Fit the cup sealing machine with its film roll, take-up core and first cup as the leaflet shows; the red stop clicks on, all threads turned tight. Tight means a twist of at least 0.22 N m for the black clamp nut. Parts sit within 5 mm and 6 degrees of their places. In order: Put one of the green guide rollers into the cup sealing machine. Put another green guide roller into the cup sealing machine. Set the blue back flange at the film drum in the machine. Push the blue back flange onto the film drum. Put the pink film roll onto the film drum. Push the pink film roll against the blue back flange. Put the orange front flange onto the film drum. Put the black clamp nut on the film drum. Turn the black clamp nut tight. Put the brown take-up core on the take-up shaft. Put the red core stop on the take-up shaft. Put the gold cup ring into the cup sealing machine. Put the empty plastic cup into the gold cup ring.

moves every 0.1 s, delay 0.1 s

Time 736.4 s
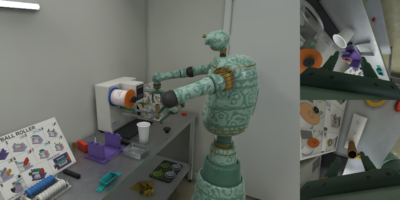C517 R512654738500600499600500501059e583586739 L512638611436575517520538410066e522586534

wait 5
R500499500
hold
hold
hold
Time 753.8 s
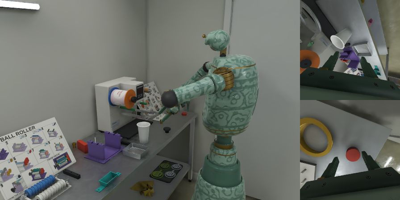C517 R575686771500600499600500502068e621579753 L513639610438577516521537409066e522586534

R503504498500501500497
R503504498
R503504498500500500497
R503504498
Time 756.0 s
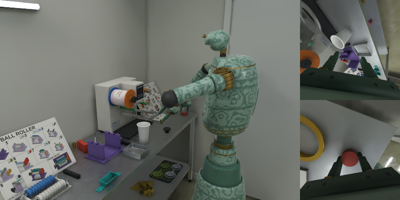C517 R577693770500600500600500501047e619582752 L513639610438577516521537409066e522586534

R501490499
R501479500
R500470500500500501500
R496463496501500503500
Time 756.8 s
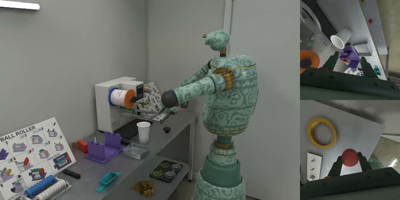C517 R573674766493600504600507501047e632573753 L513639610438577516521537409066e522586534

R471478471509500516500
R471478470509500517500
R471478470509500518500
R470478470509500517500
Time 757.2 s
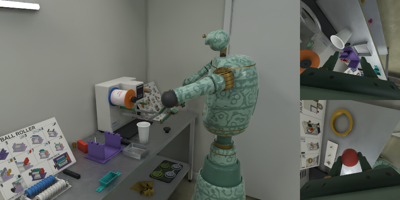C517 R560663753468593518595532504047e637571752 L513639610438577516521537409066e522586534

R470477470509500517500
R470477470509500517500
R471477470509500517500
R472477471510500517500e473507502
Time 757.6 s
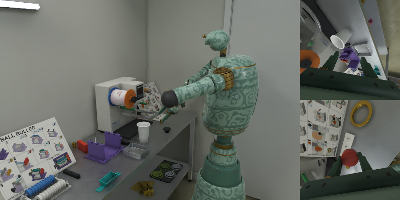C517 R549654742449581529586551509047e633573753 L513639610438577516521537409066e522586534

R472476470510500517500e467508501
R472475470509500517500
R472476470509500517500
R473476470510500517500
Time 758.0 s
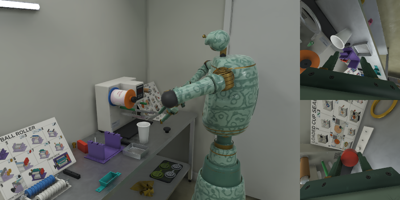C517 R537644729431562538571568518047e620576753 L513639610438577516521536409066e522586534

R473476470510500517500
R473476469509500517500
R473475470509500517500e460522483
R474475470510500517500e462522480
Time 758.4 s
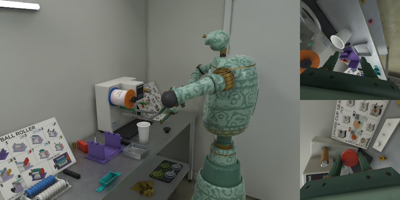C517 R525634716419537545552580528047e604585749 L513639610438577516521537409066e522586534

R475475470510500517500e465523478
R474478474509500515500e469519478
R474481481507500513500e473512481
R475486491505500509500e480503487
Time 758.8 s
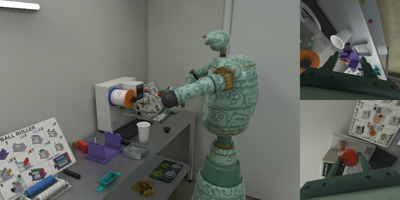C517 R514624704413511548532586540047e589594740 L513639610438577516521536409066e522586534

R477492499503500505500e485497492
R483495503
R490498504
R496499503500500500500
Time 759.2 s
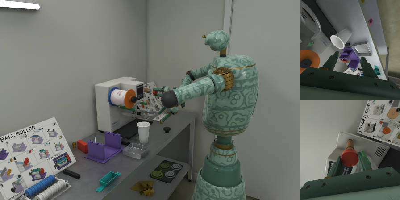C517 R504620702413500549524587544047e582594736 L513639610438577516521537409066e522586534

R499500501
R500500500
hold
hold
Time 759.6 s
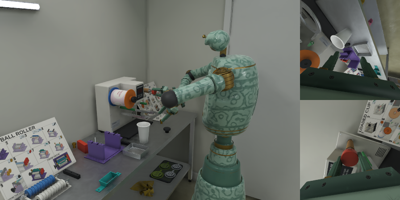C517 R503620703413500549524587544047e582593736 L513639610438577516521537409066e522586534

hold
R500499500
R498499501
R497499502
R496500502
R496499503
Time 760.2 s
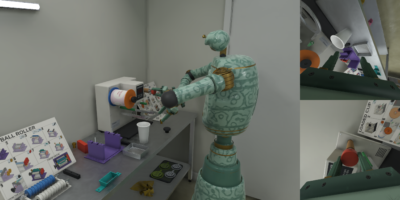C517 R502620703413500549524587544047e581593736 L513639610438577516521537409066e522586534

R496499503
R496499503
R495500503500501500500
R495499502
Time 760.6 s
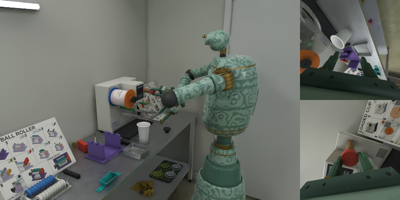C517 R500620705413500549524587544047e581592736 L513639610438577516521537409066e522586534

R495499502
R496499503
R496500503
R497500502
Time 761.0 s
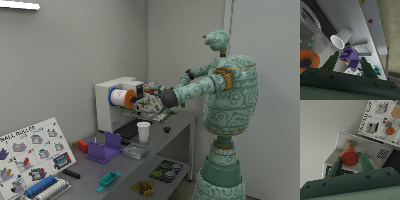C517 R498620706413500550525587544047e580592735 L513639610438577516521537409066e522586534

R498499501
R499499501
hold
hold
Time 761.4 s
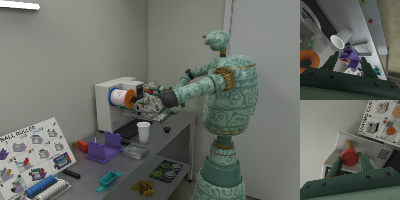C517 R497620707413500550525587543047e580591735 L513639610438577516521537409066e522586534

hold
R500500500
R499500500
R498500501
R497499502
R496499503
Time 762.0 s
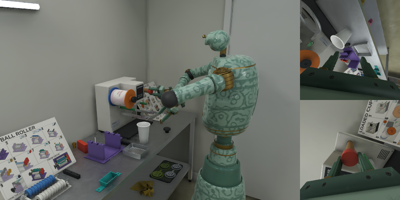C517 R496620707413500550525587544047e580591735 L513639610438577516521537409066e522586534

R495499503
R493499504
R492499505500500500500
R491499506
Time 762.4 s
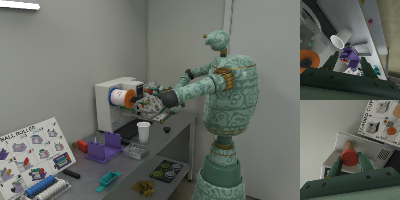C517 R496620707413500550525587544047e580591735 L514639610438576516521537409066e522586534

hold
hold
hold
hold
R493500504
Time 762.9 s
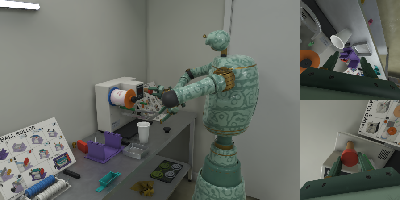C517 R495620707413500549525587544047e579591735 L514639610438576516521537409066e522586534

R495500503e497495500
R497500502
R499500500
R501500499
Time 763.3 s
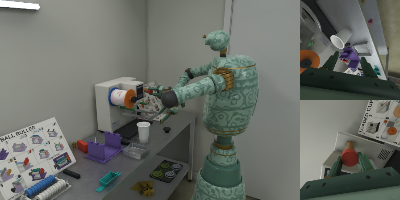C517 R495620707413500549525586544047e579590735 L513639610438577516521537409066e522586534

R502500499500499500500
R502500498
hold
hold
R501499500500500500500
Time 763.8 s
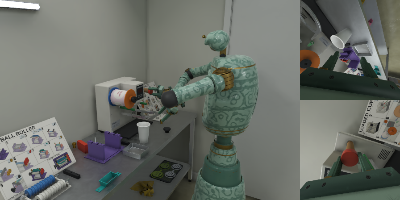C517 R495620707413500549525586544047e579590736 L513639610438577516521537409066e522586534

hold
hold
hold
R501499500500500500521
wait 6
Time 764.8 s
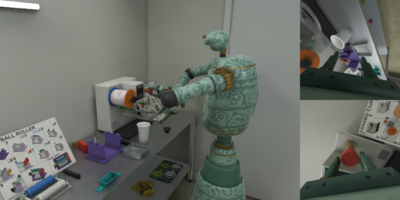C517 R495620707413500549525586544068e579590736 L513639610438577516521537409066e522586534

hold
R502500498
R506500496
R513500493
R521500489
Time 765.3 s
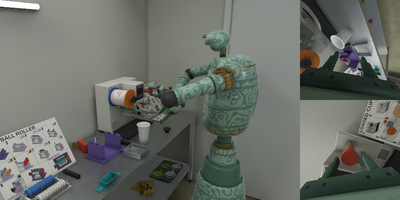C517 R497620707413500549525586544068e580591736 L513639610438577516521537409066e522586534

R527501486499500499500
R531503490497502498500e511512502
R530507498494503497500
R526512510491505496500
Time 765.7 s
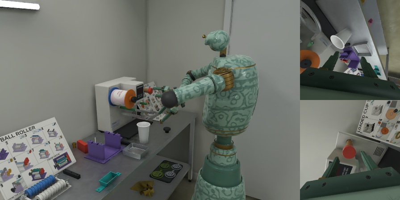C517 R507621702413503550527587542068e584595737 L513639610438577516521537409066e522586534

R521516520489507494500
R517518526487508493500
R515519529486508492500
R515520530486508492500e519488513
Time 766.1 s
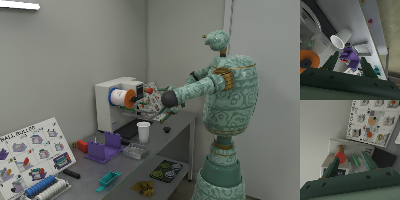C517 R517627709419518555537589525068e592597741 L513639610438577516521537409066e522586534

R515520529486508491495
R515519529486508491500
R516520529486508492493
R516520529486508492500
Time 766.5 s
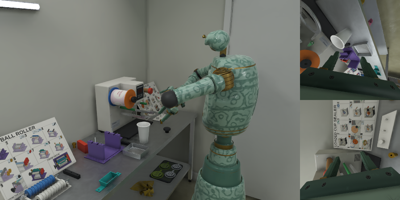C517 R523636722429540559550587502063e601591746 L513639610438577516521537409066e522586534

R516519528485508491493
R515518528485508491500
R516519528486508492493
R516519528486508492500
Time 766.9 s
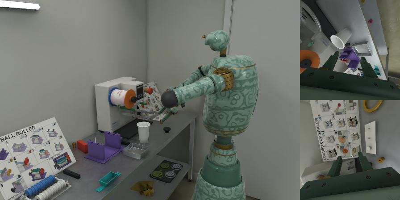C517 R529644734443560556559578477050e610586750 L513639610438577516521537409066e522586534

R516518527486508491495
R516518527486508491500
R516518527486508492500
R516518527485508492500
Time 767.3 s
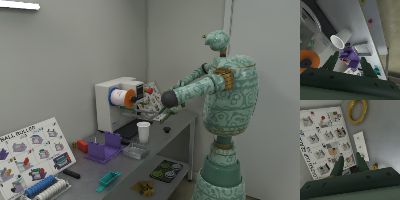C517 R536652746458577548564563455038e617581752 L513639610438577516521537409066e522586534

R516518527485508492500
R516518526486508491500
R517518526486508491500
R517517526486508492500
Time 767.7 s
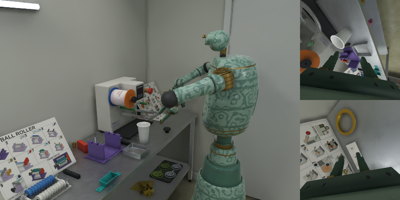C517 R543660757473590535563543436038e621579753 L513639610438577516521537409066e522586534

R517517527486508492500
R516517526486508491500
R516517524486508492500e487503499
R514517522487507493500
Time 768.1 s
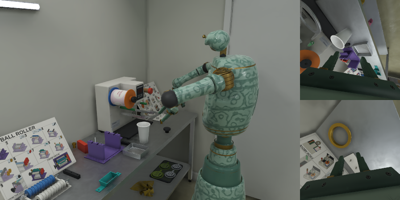C517 R549668769488598517559521422038e619580752 L513639610438577516521537409066e522586534

R512518520489506494500
R510523514492505495500
R506525509495503497500
R503524503
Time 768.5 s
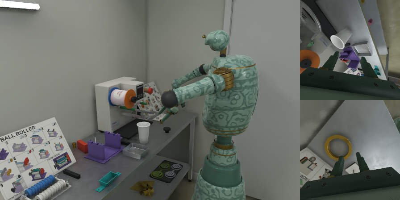C517 R555676777498600501552502415038e612584751 L513639610438577516521537409066e522586534

R501520501500501499500
R501514500
R500508500
hold
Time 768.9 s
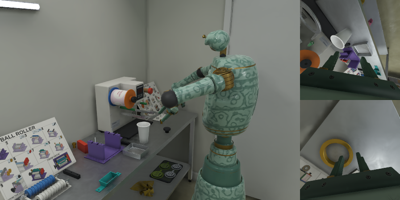C517 R555685778500600499551499414038e607589749 L513639610438577516521537409066e522586534

hold
R501500500
hold
R501500500500500500497
R501501499500500500497
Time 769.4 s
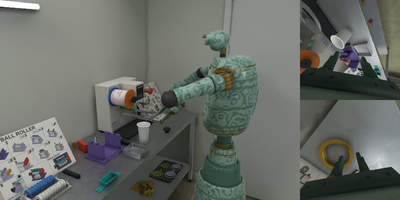C517 R555686778500600500551500414038e607590748 L513639610438577516521537409066e522586534

R501502499
R501504499
R502505500500500500496
R502505499
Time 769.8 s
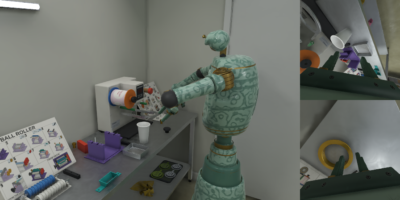C517 R556687778500600500551500414035e607591748 L513639610438577516521537409066e522586534

R501504499500499500497
R501505499
R501505499500500500495
R501505500
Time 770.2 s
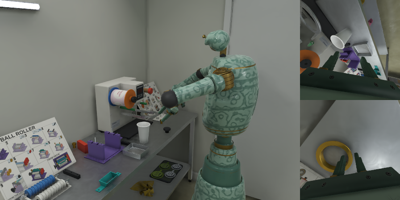C517 R556690777500600500552500414028e606592748 L513639610438577516521537409066e522586534

R501505500
R501504500
R500502500
hold
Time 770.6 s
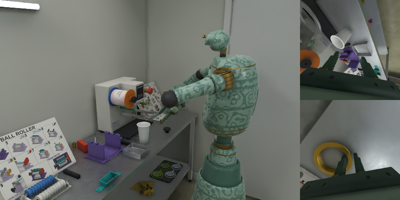C517 R557692777500600500551499414023e606593747 L513639610438577516521537409066e522586534

hold
R500499500500500500477
hold
hold
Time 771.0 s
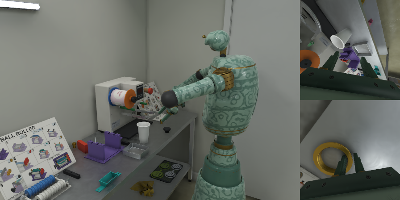C517 R556692778500600500551500414014e605594747 L513639610438577516521537409066e522586534

hold
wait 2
R501496499
R501491499
R500481500
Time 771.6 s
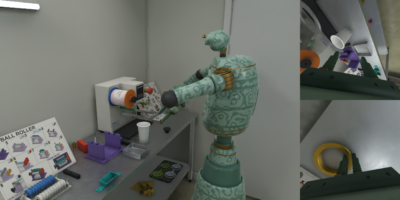C517 R556692777500600499551499414014e606593747 L513639610438577516521537409066e522586534

R500471500
R501463495
R501460488
R501462478
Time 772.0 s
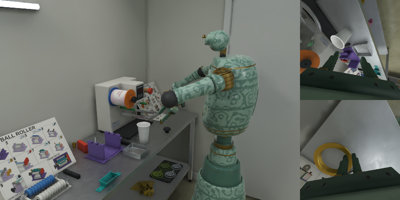C517 R556681777500600500551500414014e611587750 L513639610438577516521537409066e522586534

R501467468
R501472459
R501476454
R501477452
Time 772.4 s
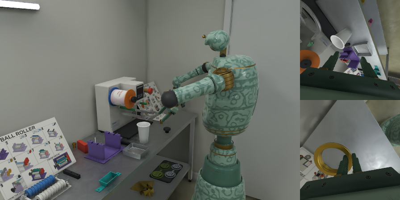C517 R557667764500600500551500414014e620579753 L513639610438577516521537409066e522586534

R500477451
R501477451
R501478451
R501477452
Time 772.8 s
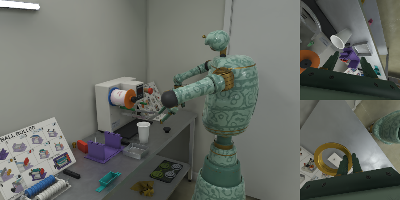C517 R557657744500600500551500414014e624576753 L513639610438577516521537409066e522586534

R501477451499500500500e494495501
R501478451e487495500
R501478452
R501480456
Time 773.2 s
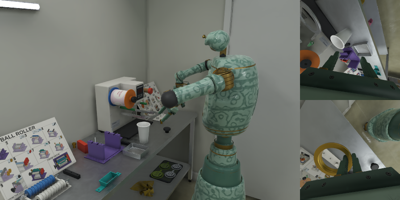C517 R558648724499600500551500414014e621574753 L513639610438577516521536409066e522586534

R501482462
R500487473
R500492483
R501496492
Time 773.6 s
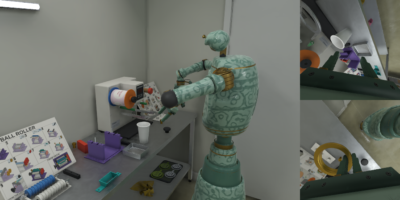C517 R558640708500600500551500414014e613573753 L513639610438577516521537409066e522586534

hold
hold
R500500500
hold
B503503500
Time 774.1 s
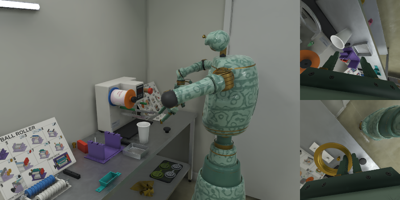C517 R558640707500600499551499414014e613573753 L513639610438577516521537409066e522586534

B507509500
B511516500
B515522499
B520528499
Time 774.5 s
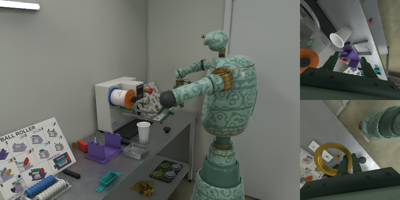C517 R555640704500600499551499414014e610573750 L510639607438577516521536409066e519586531

R500499499501500501500 B523532499
R499499499 B526536499
B528539498
B529541498
